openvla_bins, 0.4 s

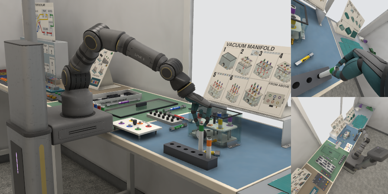R 194 92 1362, 1 97 23, 97 5 -24, 4, tips 13 27 104, 13 51 105, 6 38 53. Base. Camera 553, 0 -97 -23

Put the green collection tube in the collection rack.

144 82 159 128 137 130 0 128 128 128 128 128 128 128 128 128 128 128 128
